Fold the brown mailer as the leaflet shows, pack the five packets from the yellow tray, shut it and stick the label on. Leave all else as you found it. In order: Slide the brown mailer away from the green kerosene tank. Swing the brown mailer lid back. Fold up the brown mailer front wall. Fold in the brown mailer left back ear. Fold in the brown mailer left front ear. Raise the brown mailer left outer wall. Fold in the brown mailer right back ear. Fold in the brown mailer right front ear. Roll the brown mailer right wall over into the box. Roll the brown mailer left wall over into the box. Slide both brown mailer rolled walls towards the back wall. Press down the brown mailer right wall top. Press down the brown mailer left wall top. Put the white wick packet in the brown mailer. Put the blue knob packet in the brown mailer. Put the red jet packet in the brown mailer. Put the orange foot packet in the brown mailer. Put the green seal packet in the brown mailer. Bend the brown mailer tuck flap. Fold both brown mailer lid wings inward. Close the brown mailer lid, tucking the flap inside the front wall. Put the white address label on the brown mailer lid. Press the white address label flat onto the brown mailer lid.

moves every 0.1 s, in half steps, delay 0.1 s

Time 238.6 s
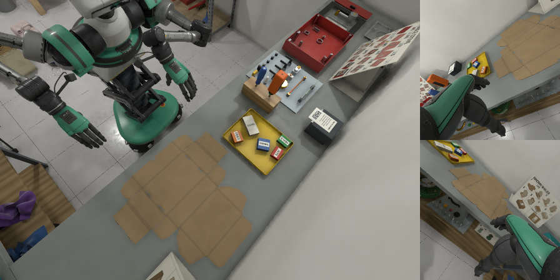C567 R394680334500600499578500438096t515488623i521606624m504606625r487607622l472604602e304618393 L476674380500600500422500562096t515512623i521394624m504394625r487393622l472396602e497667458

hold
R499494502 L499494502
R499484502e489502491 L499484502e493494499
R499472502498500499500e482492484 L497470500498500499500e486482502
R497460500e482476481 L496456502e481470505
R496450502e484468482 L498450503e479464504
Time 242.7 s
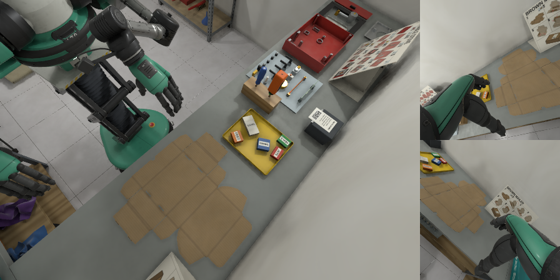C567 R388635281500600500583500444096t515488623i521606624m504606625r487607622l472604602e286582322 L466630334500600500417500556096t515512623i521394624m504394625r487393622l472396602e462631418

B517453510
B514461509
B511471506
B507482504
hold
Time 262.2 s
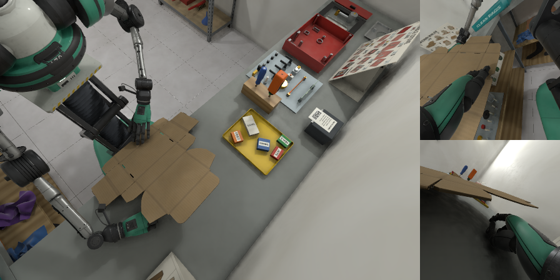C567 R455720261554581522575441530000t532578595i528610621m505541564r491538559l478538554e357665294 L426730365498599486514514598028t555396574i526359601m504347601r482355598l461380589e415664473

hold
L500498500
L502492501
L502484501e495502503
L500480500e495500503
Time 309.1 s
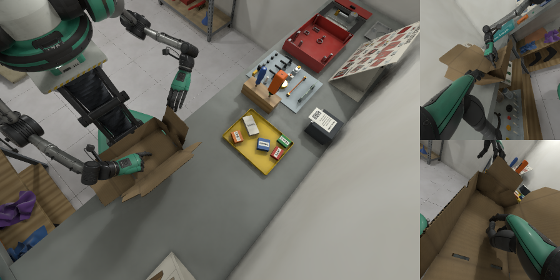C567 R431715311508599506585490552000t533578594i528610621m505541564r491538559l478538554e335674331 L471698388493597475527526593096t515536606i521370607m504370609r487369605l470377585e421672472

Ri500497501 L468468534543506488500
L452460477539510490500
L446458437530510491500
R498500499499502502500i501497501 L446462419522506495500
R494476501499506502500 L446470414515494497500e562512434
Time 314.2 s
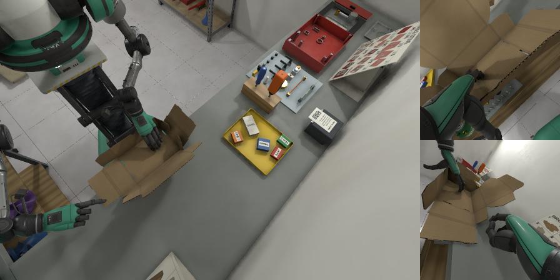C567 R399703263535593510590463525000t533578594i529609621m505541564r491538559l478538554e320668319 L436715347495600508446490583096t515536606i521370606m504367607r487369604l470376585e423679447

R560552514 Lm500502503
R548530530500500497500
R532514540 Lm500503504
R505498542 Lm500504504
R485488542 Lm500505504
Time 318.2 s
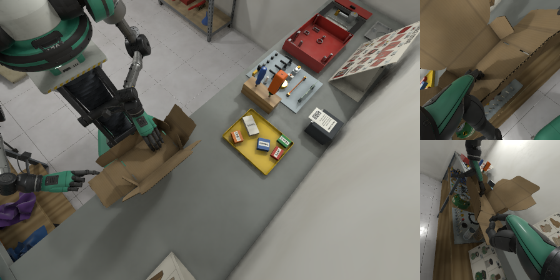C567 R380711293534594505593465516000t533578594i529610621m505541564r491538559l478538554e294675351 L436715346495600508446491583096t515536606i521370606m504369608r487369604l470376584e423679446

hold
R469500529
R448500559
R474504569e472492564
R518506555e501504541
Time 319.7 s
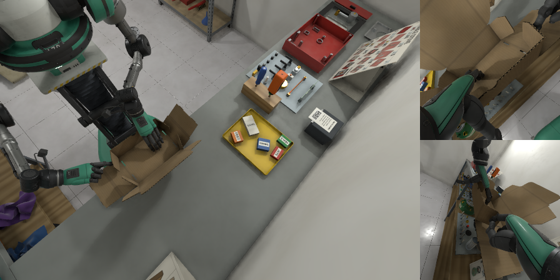C567 R396710301530595510590468530000t533578594i529609622m505541564r491538559l478538554e303677344 L436715346495600508446491583096t515536606i521370606m504370608r487369604l470376584e423679446

R541494532495480509500i500502499
R528496535495482509500i500503499
R517498524498488506500
hold
hold
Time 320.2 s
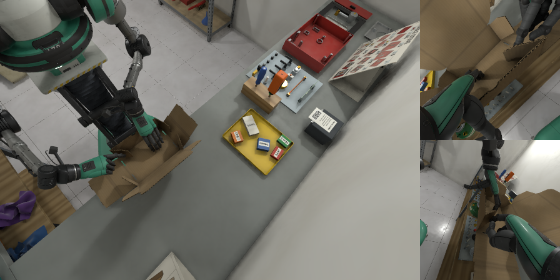C567 R405709308521597511586476545000t533578594i528610621m505541564r491538559l478538554e310677338 L436715346495600508446491584096t515536606i521370606m504370608r487369604l470376584e423679446

R500498500i501501499
hold
hold
Lm500513507
hold
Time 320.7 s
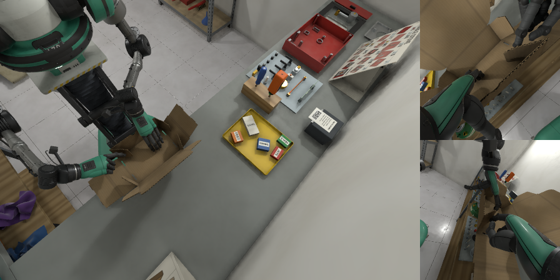C567 R405709308521597511586476545000t533578594i529611621m505541564r491538559l478538554e310677338 L436715346495600508446491584096t515536606i521370606m504370608r487369604l470376584e423679446

Ri501500500
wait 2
R498502496501502498500
R480504477502512494500i501499500e486502517 Lm500512507
R457504458505524491500i501499501e469502529
R429498457503530492500e447498537 Lm500512506
R410492465501532498500e433492546
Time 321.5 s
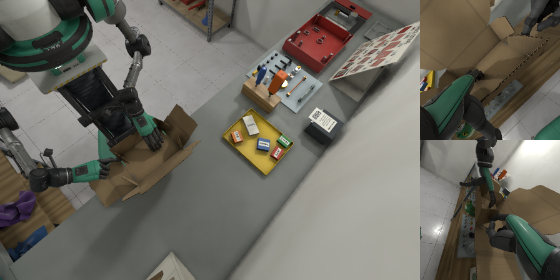C567 R399709303527596510589471534000t533578594i530610621m505541564r491538559l478538554e307677341 L436714346495600508446491584096t515536606i521370606m504370608r487369604l470376584e423679446

R399490479500530503500i499500500
R395494494499528504500i499500500
R398506513499524507500
R401516529501522506500
R401520534501520506500
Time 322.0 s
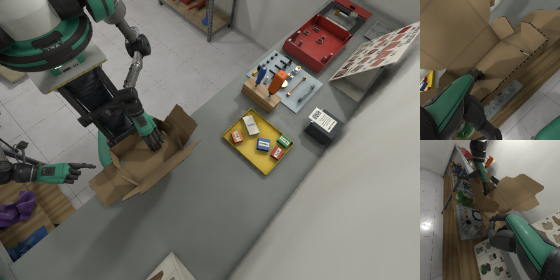C567 R369709302527596502596473508000t533578594i529610622m505541564r491538559l478538554e285671362 L436714346495600508446491584096t515536606i521370606m504370608r487369604l470376584e423679446

R407520534499516504500e462468590
R443514521499510504500
R481506508 Lm500512506
Lm500512506
hold
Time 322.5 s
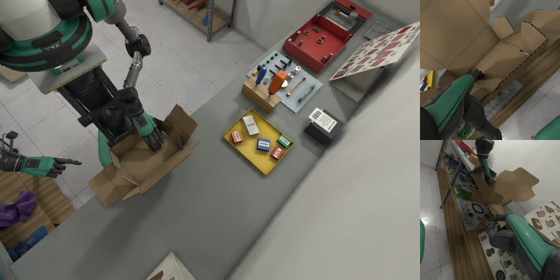C567 R356712306524597500597476500000t533578594i529610622m505541564r491538559l478538554e280667374 L436715346495600508446491584096t515536606i521370606m504370608r487369604l470376584e423679446

hold
hold
Rt500498503i500501499
Rt500482518i498506496m500501514r499500504l500499501
Rt496442532i495513491m500520540r499506531l500498517
Rt486403517i493516489m499560549r496540554l497516544 Lm500511506
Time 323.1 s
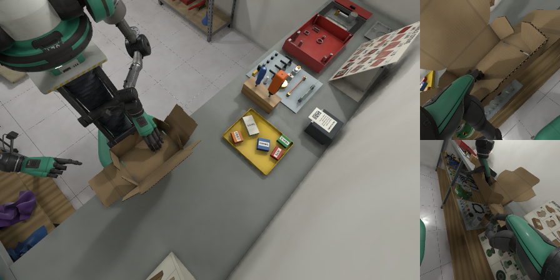C567 R357712306524597500597476501004t533559613i527616618m505542581r490537568l478536558e280667374 L436715346495600508446491584096t515536606i521370606m504370608r487369604l470376584e423679446

R500500500t483407495i494514489m499580531r495580544l493561545
Rt491439482i497508493m499565506r495580517l490585515
Rt498473484m500533494r501551494l494570487
Rt498492493m500516493r503519493l498533479
Rt497497497r502511494
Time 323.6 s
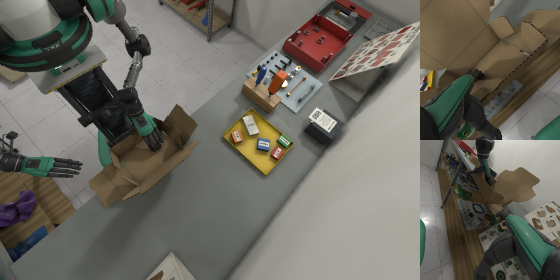C567 R356712306524597500597476501096t519465608i521630607m504624611r486622609l469619590e280667374 L436715346495600508446491584096t515536606i521370606m504370608r487369604l470376584e423679446

Rl500504495
Rt499500499
Rt499500499
R505518497501502496500
R512546492500504490500
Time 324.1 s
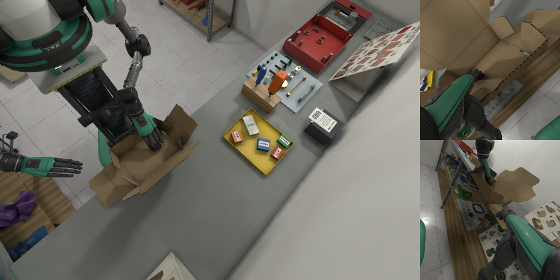C567 R356712306524597500597476501096t515464607i521630607m504631608r487630605l469624585e280667374 L436715346495600508446491584096t515536606i521370606m504370608r487369604l470376584e423679446

R514564488500504487500
R516568487500504487500
R517566485499506489500
R522558485499506489500
R531540484499504492500
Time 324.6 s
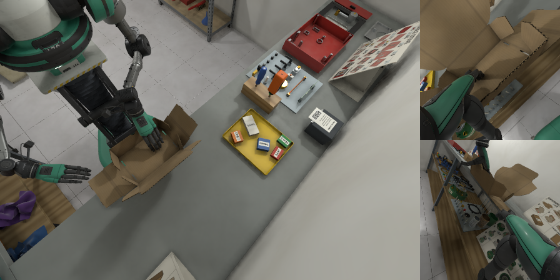C567 R361729303535594499594465497096t515464607i521630607m504631608r487630605l469624585e287671374 L436715346495600508446491583096t515536606i521370606m504370608r487369604l470376584e423679446

R539520480
R543506478
R543500478
R535498485500500500500
hold
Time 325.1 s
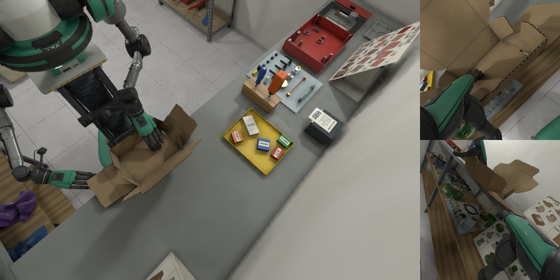C567 R371733298538593498593462496096t515464607i521630607m505630608r487630605l469624585e294676368 L436715346495600508446491583096t515536606i521370606m504369608r487369604l470376584e423679446

R504500498m499500500
R500500500
hold
Rt500501500i500499501m500500501l501499501 Lt500499500i500501501m500511506l500501501
R500488497t500506506i500494506m500494506r500494505l502494506 L499514502t500494506i500506506m500509507r500506505l502505506
R497470495t500512509i500488510m500488510r500488510l502490510 L501512496509496507500t500488510i500512510m500513510r500512510
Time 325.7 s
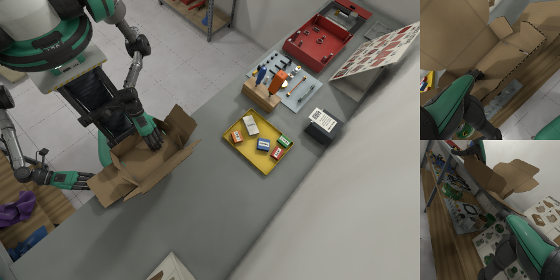C567 R372733297537593498593463496096t515464607i521629607m504630609r487630605l470623586e295676367 L436715346495600508446491583096t515536606i521371607m504369608r487369605l470377586e423679446

R495456491t500511509i500488510m500487510r500488510l501495505 L502510494t500493507i500501501m500501501r500505504l501501502
R496454489t500509506i500494504m500494504r500495504l500496503 L504512495t501489506i500506502m500506503r500504503l501502502
R499452492i500497502m500498501r500495503 L504512495t501478509i500512505m501509504r500502501l501503503
R507450498502500501500i500495502m500498500e493498499 L507508495t502470510i499517507m501511506
R512450501500500503500t501512504i500488505m500493502e496498499 L505510497t501478507i500513506l500501501
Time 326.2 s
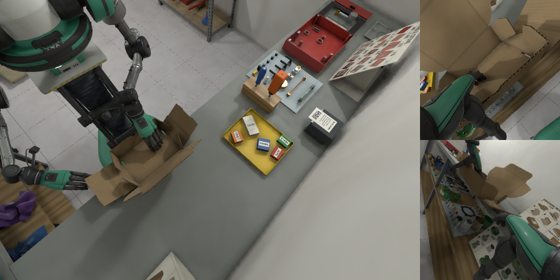C567 R371721296537593498593463496096t515478618i521617617m504617619r487618615l472610598e292675366 L437714344494599509444490582096t515515620i521380614m503377612r488379612l472383592e423680443

R513450503t501528507i499480506m500488503e495498496 L502510497t501484503i499512505m500508504r500501501l500501501
R513448506500498503500t502531507i499482506m500490503e493496492 L501510498t500488502i499512505m500507504r500502502l500502501
R518448509t501519503i500491502m500496501 Lt500488501i499513505m500508504r500503503l500503502
R523448510500498503500t499477493i501516495m500512497l499504497 Lt501490500i499514505m501508504r500504503l500503503
R524450511500496503500t499471493m501515497 Lt501496499i500512505m501508504r500504503l500503503
